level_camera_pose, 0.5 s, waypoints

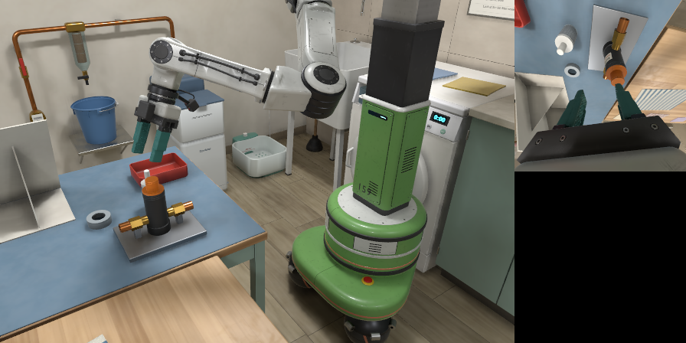R -260 412 848, -31 90 -31, 79 6 -61, 54. Camera 1415, -1 48 88, 100 1 0
R435603462469590469579506439054

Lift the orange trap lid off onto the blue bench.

R442606455466588467570500429054
